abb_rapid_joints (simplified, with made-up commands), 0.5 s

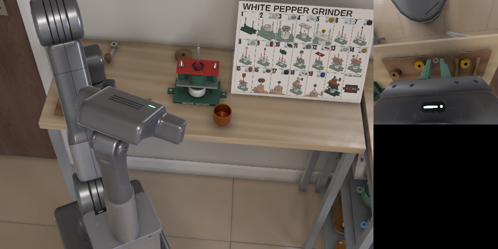R joints 6 36 108 0 37 23, 436 -105 33, 0 0 -100, 49 87 0, 21. Torso joints 467. Base. Camera -630 86 1372, 54 -25 -80, -41 -91 1
MoveAbsJ [5.9,35.7,107.8,-0.1,36.6,23.3], v10, fine, tool0;
g_MoveTo 21.0;
Set_torso [467.3];
Set_base [0.0,0.0,0.0];

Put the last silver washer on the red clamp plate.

MoveAbsJ [5.9,37.3,108.1,-0.1,34.6,23.2], v30, fine, tool0;
